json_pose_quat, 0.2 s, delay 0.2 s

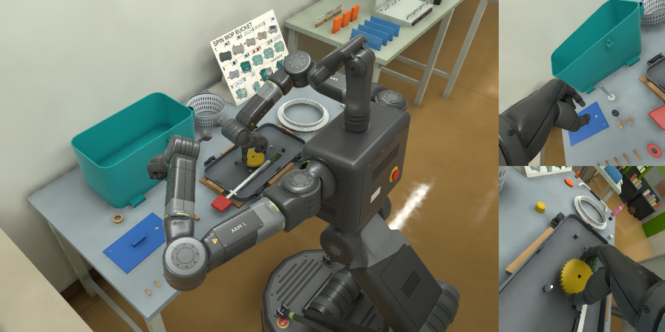R 442 -49 757, -1 -2 -100, 0 -100 2, 76, tips 15 2 125, 24 93 125, 6 92 125, -10 42 56, -22 42 51. L 447 330 924, 0 0 -100, -100 -1 0, 8, tips 15 -31 124, 15 -64 126, 7 -44 74, -10 -40 66, -21 -39 59. Base. Camera -299 823 1848, 46 -53 -71, -75 -66 0
{"right": {"position": [0.442, -0.049, 0.757], "rotation": [0.008, 1.000, 0.001, -0.006], "gripper": 0.076, "thumb": [0.015, 0.002, 0.125], "index": [0.024, 0.093, 0.125], "middle": [0.006, 0.092, 0.125], "ring": [-0.010, 0.042, 0.056], "little": [-0.022, 0.042, 0.051]}, "left": {"position": [0.447, 0.330, 0.924], "rotation": [0.002, 0.712, -0.702, 0.001], "gripper": 0.008, "thumb": [0.015, -0.031, 0.124], "index": [0.015, -0.064, 0.126], "middle": [0.007, -0.044, 0.074], "ring": [-0.010, -0.040, 0.066], "little": [-0.021, -0.039, 0.059]}, "base": [0.000, 0.000, 0.000]}

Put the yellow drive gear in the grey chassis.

{"right": {"position": [0.442, -0.049, 0.755], "rotation": [0.008, 1.000, 0.000, -0.008], "gripper": 0.061, "thumb": [0.015, 0.020, 0.125], "index": [0.023, 0.083, 0.126], "middle": [0.006, 0.083, 0.124], "ring": [-0.011, 0.042, 0.056]}, "left": {"gripper": 0.009, "thumb": [0.015, -0.030, 0.125], "index": [0.015, -0.062, 0.126], "ring": [-0.010, -0.041, 0.066], "little": [-0.021, -0.040, 0.059]}}
